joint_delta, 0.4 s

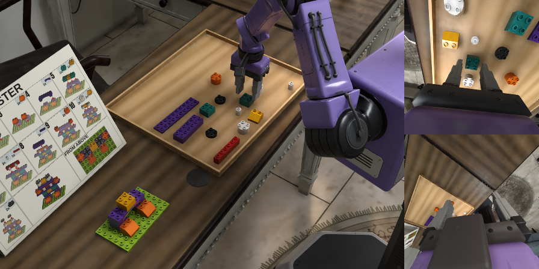R joints 135 30 46 60 91 118 -172, 594 -303 301, 0 0 -100, -52 -85 0, 94. L joints 145 -13 21 105 8 -44 -38, 458 68 49, 0 0 -100, 97 23 0, 41. Torso joints 641. Camera -311 977 1069, 51 -49 -71, -69 -73 0

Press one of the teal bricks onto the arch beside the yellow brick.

R501500500501500500501500 L460504500491456530518500
